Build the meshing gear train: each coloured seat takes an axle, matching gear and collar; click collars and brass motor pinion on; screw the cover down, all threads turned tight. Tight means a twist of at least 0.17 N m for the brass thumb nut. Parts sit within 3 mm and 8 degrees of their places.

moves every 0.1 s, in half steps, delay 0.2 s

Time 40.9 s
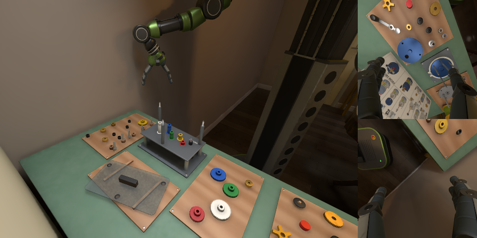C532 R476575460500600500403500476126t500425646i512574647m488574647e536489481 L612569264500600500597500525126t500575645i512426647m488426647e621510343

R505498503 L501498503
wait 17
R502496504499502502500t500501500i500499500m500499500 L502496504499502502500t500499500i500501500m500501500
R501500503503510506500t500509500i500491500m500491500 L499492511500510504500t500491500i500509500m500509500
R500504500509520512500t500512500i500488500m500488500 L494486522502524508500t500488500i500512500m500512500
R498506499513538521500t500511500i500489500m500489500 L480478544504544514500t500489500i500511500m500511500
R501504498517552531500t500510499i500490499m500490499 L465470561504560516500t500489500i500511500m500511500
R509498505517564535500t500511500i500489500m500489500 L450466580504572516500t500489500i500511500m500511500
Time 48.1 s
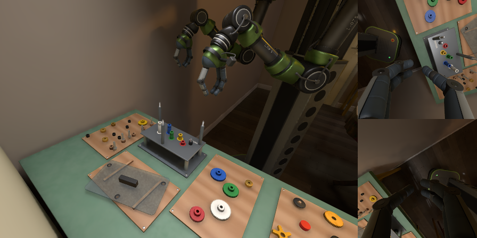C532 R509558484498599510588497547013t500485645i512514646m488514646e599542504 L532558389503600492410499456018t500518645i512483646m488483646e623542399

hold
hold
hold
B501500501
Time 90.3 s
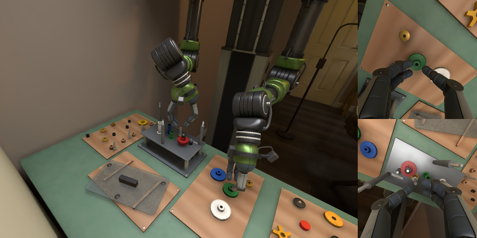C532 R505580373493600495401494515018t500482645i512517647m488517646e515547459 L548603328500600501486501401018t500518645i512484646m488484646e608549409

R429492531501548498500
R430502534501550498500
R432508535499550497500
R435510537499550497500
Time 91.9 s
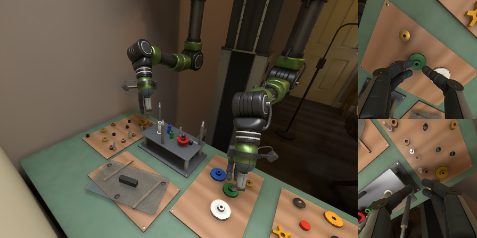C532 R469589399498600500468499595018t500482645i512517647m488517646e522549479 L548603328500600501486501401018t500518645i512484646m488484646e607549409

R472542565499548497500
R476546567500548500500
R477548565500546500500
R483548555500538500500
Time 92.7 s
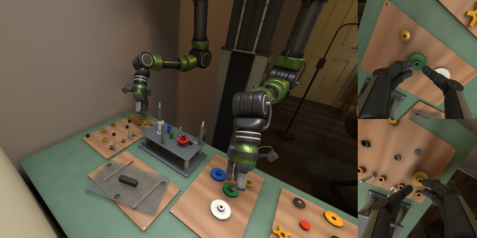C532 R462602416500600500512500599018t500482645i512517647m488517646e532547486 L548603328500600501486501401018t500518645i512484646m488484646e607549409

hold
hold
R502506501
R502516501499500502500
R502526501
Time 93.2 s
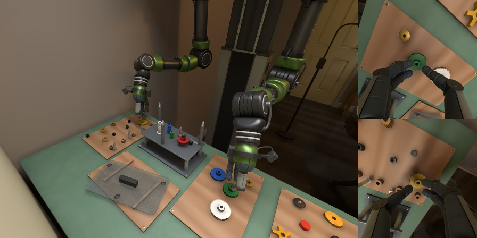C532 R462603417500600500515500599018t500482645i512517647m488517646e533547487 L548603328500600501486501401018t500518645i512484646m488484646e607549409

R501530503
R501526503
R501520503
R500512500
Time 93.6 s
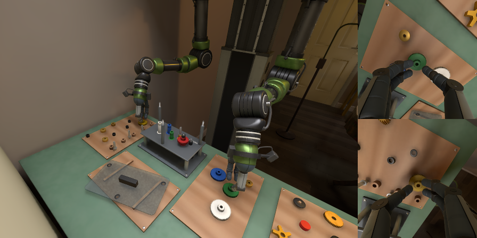C532 R462608417500600500515500599018t500482645i512517647m488517646e534547487 L548603328500600501486501401018t500518645i512484646m488484646e607549409

hold
hold
hold
Rt500504500i500495500m500496500
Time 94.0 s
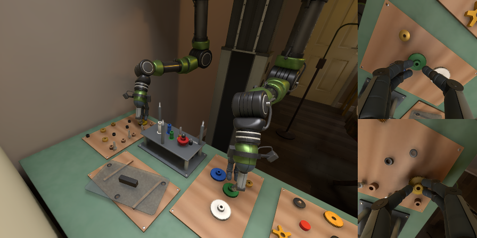C532 R462609417500600500515500599018t500482645i512517647m488517646e533547487 L548603328500600501486501401018t500518645i512484646m488484646e607549409

hold
Rt500504500i500495500m500496500
Rt500499500i500499500m500495500
Ri500501500
Rt500503499i500498499m500499499
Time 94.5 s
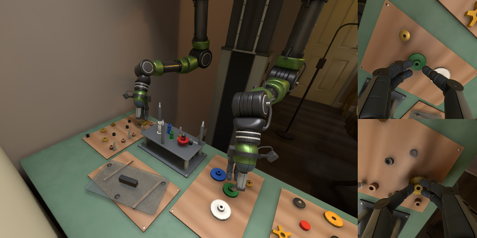C532 R462609417500600500515500599010t500485645i512512647m488513647e533547487 L548603328500600501486501401018t500518645i512484646m488484646e607549409

Rt500510497i500493498m500496498
Rt500511496i500492497
Rt500507497i500495498
Rt500507497i500494498m500494498
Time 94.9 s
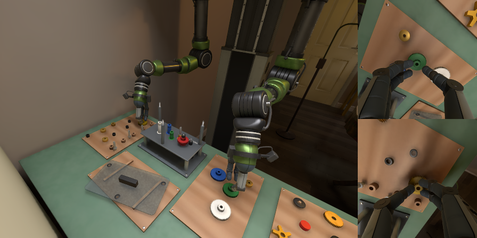C532 R462609417500600500515500599007t500487645i512511646m488512646e533547487 L548603328500600501486501401018t500518645i512484646m488484646e607549409

Rt500508497i500493497m500492497
Rt500509497
Ri500492497
hold
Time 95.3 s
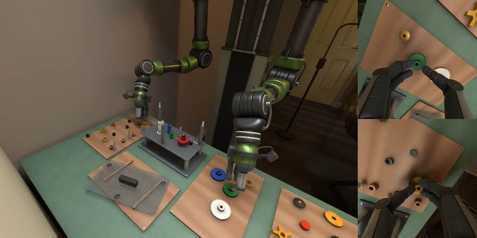C532 R462609417500600500515500599006t500488644i512510646m488512646e533547487 L548603328500600501486501401018t500518645i512484646m488484646e607549409

hold
R504480498500496500500
R506462490500490500500
R511438469500478500500
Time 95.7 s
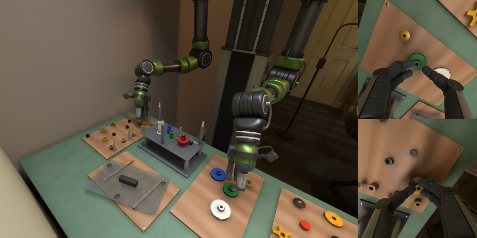C532 R462609417500600500515500599006t500488645i512510646m488512646e533547487 L548603328500600501486501401018t500518645i512484646m488484646e607549409

R518426448500466500500
R524420433500456500500
R531424426500452500500
R535432423500450500500t500510496m500491496
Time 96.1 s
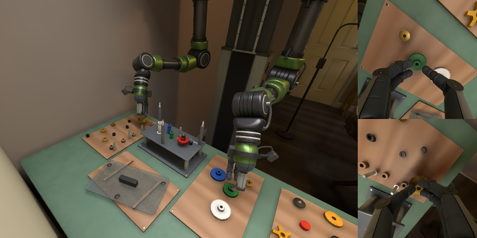C532 R464598410499600500499500600006t500488645i512510646m488512646e529548485 L548603328500600501486501401018t500518645i512484646m488484646e607549409

R538438425500448500500i500492497
R542444427501448498500t500511495m500490496
R547448430501448498500t500512495i500491496m500490496
R550452432501448498500t500513494i500490496m500489496
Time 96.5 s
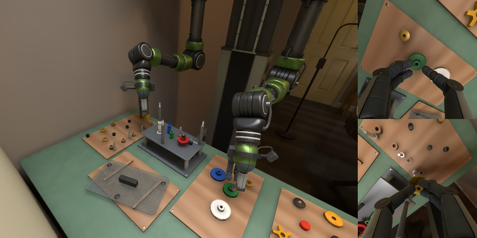C532 R469589399499600500474499597006t500488645i512510646m488512646e523548480 L548603328500600501486501401018t500518645i512484646m488484646e607549409

R555454437500448500500
R560456440500448500500m500488495
R565460443500450500500
R570464446500450500500
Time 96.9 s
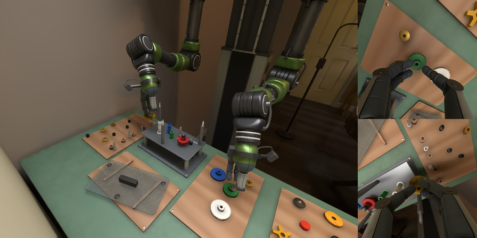C532 R478581387499600501444499583005t500488644i512509646m488512646e516548470 L548603328500600501486501401018t500518645i512484646m488484646e607549409

R574468450500450500500
R580472453500448500500
R585478456501448498500
R590488459501450498500
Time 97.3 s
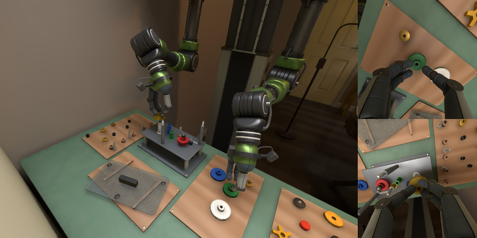C532 R488576379498600501426498567005t500488644i512509646m488512646e514548465 L548603328500600501486501401018t500518645i512484646m488484646e608549409

R590500464501454498500
R575516474500462500500
R553526484500472500500
R531524495
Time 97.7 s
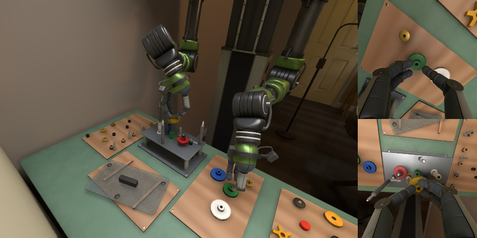C532 R504575372498600501409498541005t500488644i512509646m488512646e514546457 L548603327500600501486501401018t500518645i512484646m488484646e608549409

hold
hold
R502500501498498499500
hold
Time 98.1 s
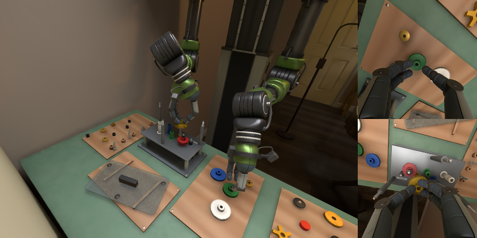C532 R508578371498600501406497535005t500488644i512509646m488512646e514546457 L548603328500600501486501401018t500518645i512484646m488484646e608549409

hold
hold
R499504502500502500500
R497510501
R497514501
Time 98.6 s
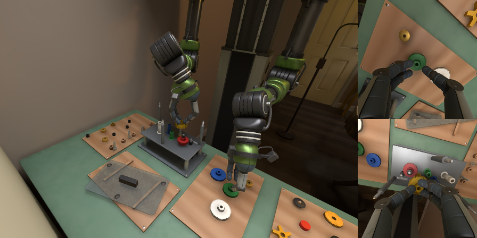C532 R508578371498600500406498534005t500488644i512509646m488512646e514546457 L548603328500600501486501401018t500518645i512484646m488484646e608549409

R499514502
R502514501
R502512501
R502508501
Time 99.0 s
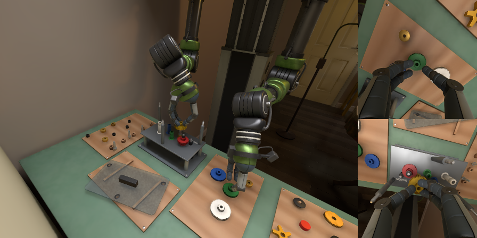C532 R507580371498600501406498535005t500488644i512509646m488512646e515546457 L548603328500600501486501401018t500518645i512484646m488484646e608549409

hold
hold
hold
R501506503
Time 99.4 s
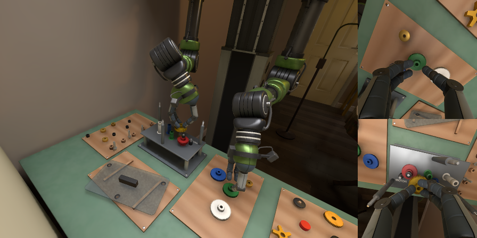C532 R507582371498600501406498535005t500488644i512509646m488512646e515546457 L548603328500600501486501401018t500518645i512484646m488484646e608549409

R501514503
R502522501
R502524501
R502524501
R501522503
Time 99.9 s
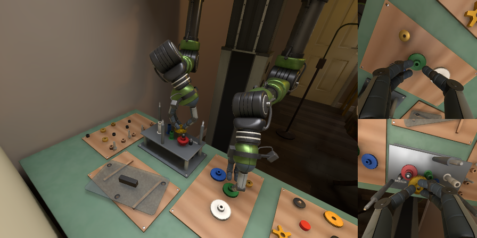C532 R508584371498600501406498535005t500488644i512509646m488512646e515547458 L548603328500600501486501401018t500518645i512484646m488484646e608549409

R499520502
R499514502
R499504502
R501498503
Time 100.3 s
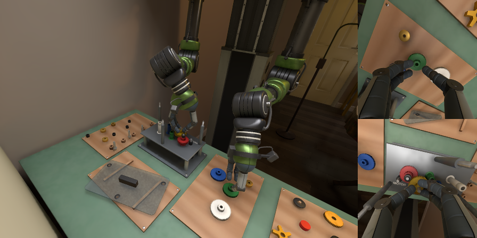C532 R508588370498600500406498535005t500489644i512509646m488512646e515547458 L548603328500600501486501401018t500518645i512484646m488484646e608549409

Rt500511495i500489495
hold
hold
hold
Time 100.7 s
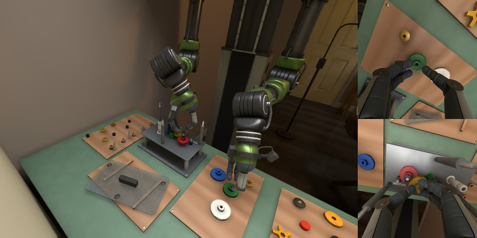C532 R508588370498600501406498535005t500488644i512509646m488512646e515547458 L548604327500600501486501401018t500518645i512484646m488484646e607549409

hold
hold
R501498503
hold
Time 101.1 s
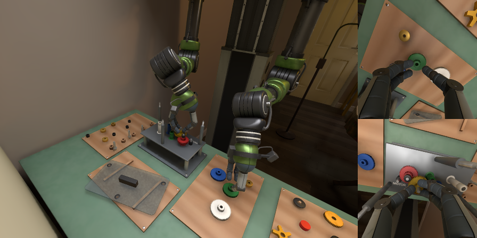C532 R508588371498600500406498535005t500488644i512509646m488512646e515547459 L548603328500600501486501401018t500518645i512484646m488484646e608549409

hold
Rt500506498i500495498m500494498
Rt500501500i500499500m500500501
Rt500499500i500502500m500502500
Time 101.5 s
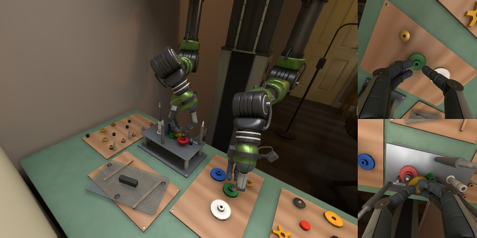C532 R508587371498600500406498535005t500488644i512509646m488512646e515547459 L548603328500600501486501401018t500518645i512484646m488484646e608549409

Rt500498500i500503500m500503500
Rt500498499
hold
Rt500499500i500501500
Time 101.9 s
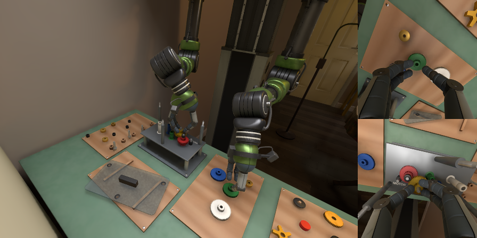C532 R508587371498600500406498535011t500485645i512512646m488515646e515547459 L548603328500600501486501401018t500518645i512484646m488484646e608549409

hold
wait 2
R501480503t500502500i500499500m500499500
R498462503500502500500
R485444505500508500500
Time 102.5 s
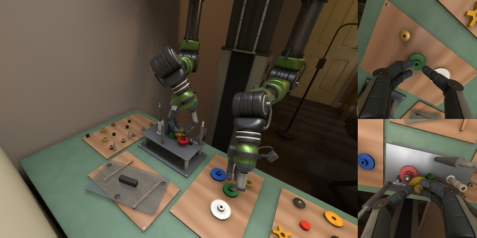C532 R508587371498600500406498535013t500484645i512513646m488515646e515547459 L548603328500600501486501401018t500518645i512484646m488484646e608549409

R467442509500518500500t500499500i500502500
R443454516500532500500t500498501m500501500
R423472523500542500500i500503501
R412492528500548500500
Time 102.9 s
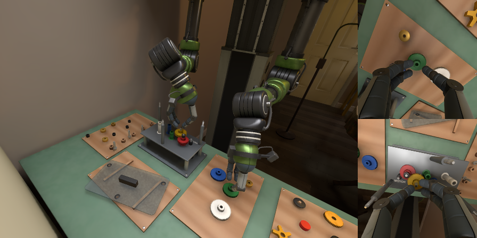C532 R505579371498600500409498540011t500485645i512513646m488514646e514547458 L548603328500600501486501401018t500518645i512484646m488484646e608549409

R410506532500550500500t500499500
R413516535500550500500
R416522537499550502500
R422528540497550501500
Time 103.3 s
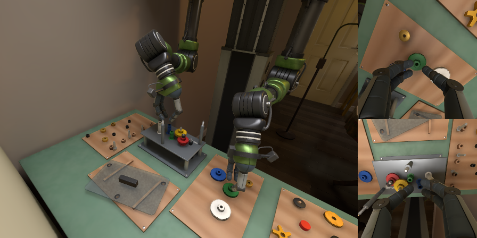C532 R491578375499600501422499563014t500484645i512515647m488515646e513547462 L548603328500600501486501401018t500518645i512484646m488484646e608549409

R426532545497550501500
R429538547500550500500
R433540549500550500500
R436544551500552500500
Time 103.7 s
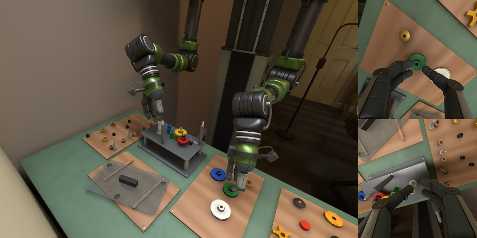C532 R479582381500600500440499580015t500483645i512515647m488515646e513548466 L548603328500600501486501401018t500518645i512484646m488484646e608549409

R437544554499552502500
R438546557499550502500
R436546556499550502500
R436548556499550502500
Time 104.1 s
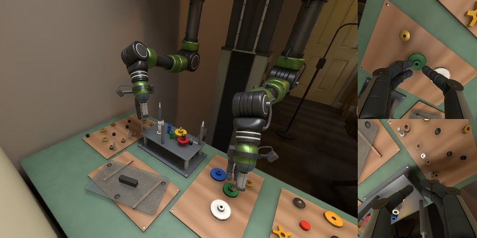C532 R468589389500600500465500594015t500483645i512515647m488515646e516548471 L548603328500600501486501401018t500518645i512484646m488484646e608549409

R433550556499550502500
R432550558500550500500
R431546555500548500500
R439538546499540502500
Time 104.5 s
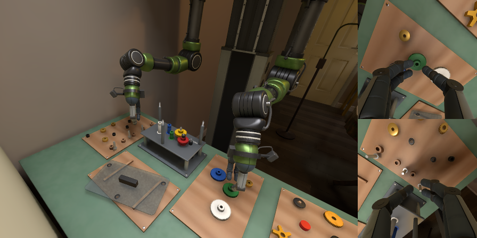C532 R458597397500600500493500600015t500483645i512515647m488515646e518549475 L548603328500600501486501401018t500518645i512484646m488484646e607549409

R452528535501530503500
R471516523
hold
hold
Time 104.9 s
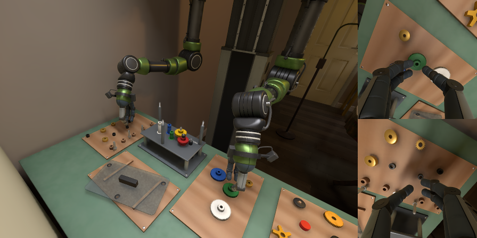C532 R447604406500600500518500598015t500483645i512515647m488515646e518549476 L548603328500600501486501401018t500518645i512484646m488484646e607549409

R499498502500502500500
hold
hold
hold
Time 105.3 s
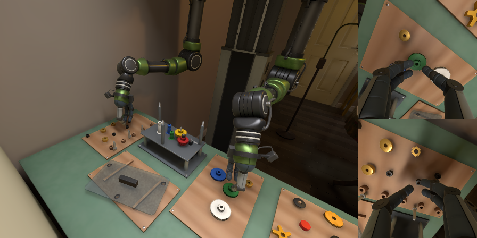C532 R446605406500600500520500598015t500483645i512515647m488515646e518549476 L548603328500600501486501401018t500518645i512484646m488484646e607549409

R502508501
R502518501
R503528502
R503532502
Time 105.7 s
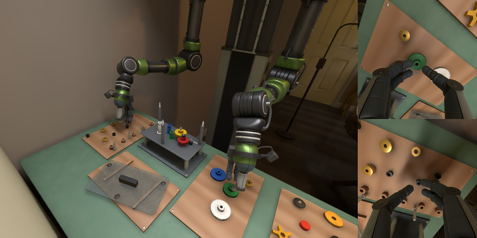C532 R445606406500600500520500598015t500483645i512515647m488515646e518549475 L548603328500600501486501401018t500518645i512484646m488484646e607549409

R502530501
R502524501
hold
hold
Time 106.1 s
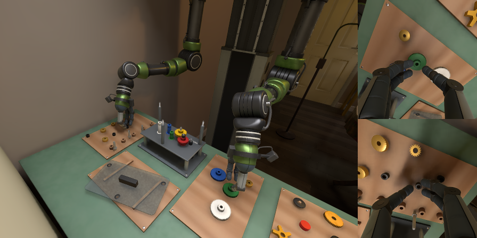C532 R446611406500600500520500598015t500483645i512515647m488515646e518549475 L548603328500600501486501401018t500518645i512484646m488484646e607549409

hold
Rt500504500i500495500m500496500
Rm500495500
Rt500504500i500495500
Rt500504500i500494500m500495500
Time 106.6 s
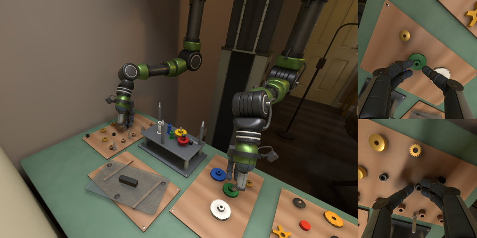C532 R446611407500600500520500598010t500486645i512513647m488513647e518549475 L548603328500600501486501401018t500518646i512484646m488484646e607549409

Rt500499500m500495500
Rt500501500i500499500m500499500
Rt500504498i500498498m500498498
Rt500508497i500496498m500496498
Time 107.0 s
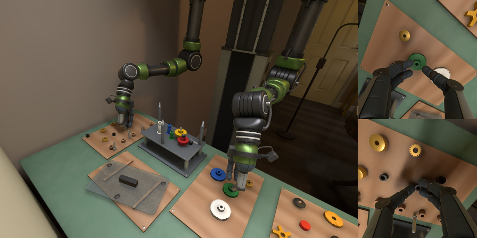C532 R446611407500600500520500598006t500486646i512509647m488510647e518549475 L548603328500600501486501401018t500518645i512484646m488484646e607549409

Rt500508497
hold
Rm500495498
Rt500505498
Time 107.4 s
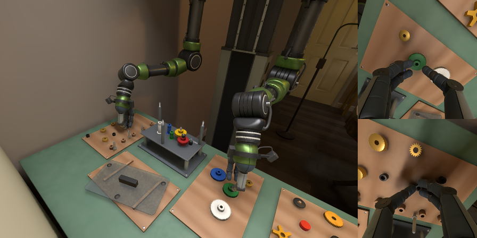C532 R446611406500600500520500598004t500489645i512509646m488510646e518549475 L548603328500600501486501401018t500518645i512484646m488484646e607549409

Ri500496498
hold
hold
R507484495500496500500
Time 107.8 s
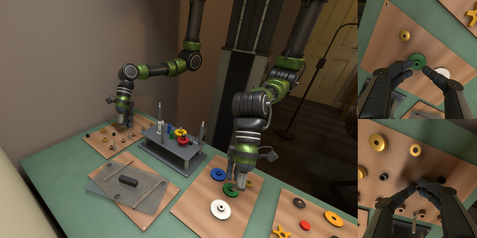C532 R446611406500600500520500598004t500489645i512509646m488510646e518549475 L548603328500600501486501401018t500518645i512484646m488484646e607549409

R515464486500490500500
R535440467502480501500
R557424449502468501500
R574416434502458501500
